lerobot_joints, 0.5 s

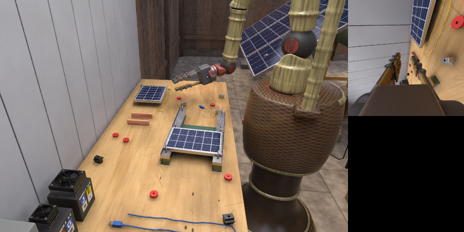R joints 27 3 71 99 -64 -72 96, 542 4 128, 79 56 -26, -22 -14 -97, 33. Torso joints 191. Base. Camera 136 1117 584, 32 -82 -47, -93 -36 -1
{"j1.pos": 27.4, "j2.pos": 3.4, "j3.pos": 71.2, "j4.pos": 99.0, "j5.pos": -64.3, "j6.pos": -72.3, "j7.pos": 96.2, "grip.pos": 25, "t1.pos": 191.0, "forward.pos": 0.0, "left.pos": 0.0, "turn_left.pos": 0.0}

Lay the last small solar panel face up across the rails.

{"j1.pos": 23.4, "j2.pos": 8.4, "j3.pos": 73.5, "j4.pos": 93.4, "j5.pos": -38.4, "j6.pos": -69.4, "j7.pos": 93.2, "grip.pos": 25, "t1.pos": 191.0, "forward.pos": 0.1, "left.pos": 0.2, "turn_left.pos": 0.0}
